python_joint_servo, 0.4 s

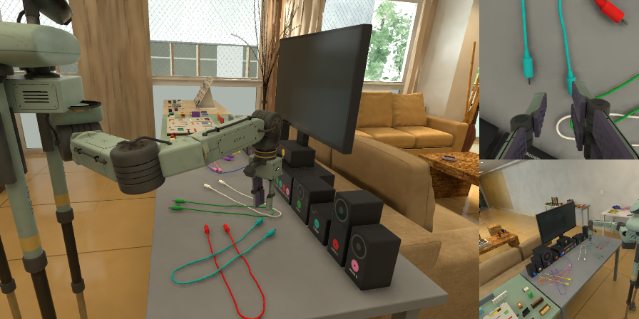R joints 64 93 -81 95 94 -95 -4, 749 -145 86, 5 4 -100, -59 81 0, 26. Torso joints 597. Base. Camera 478 -907 487, 23 92 -32, 97 -23 4
arm.servo_j([1.121, 1.615, -1.419, 1.660, 1.632, -1.655, -0.077])
arm.gripper.move(0.026)
torso.move(0.597)
base.move(0.000, 0.000, 0.000)

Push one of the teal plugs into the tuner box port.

base.move(0.000, -0.038, 0.002)
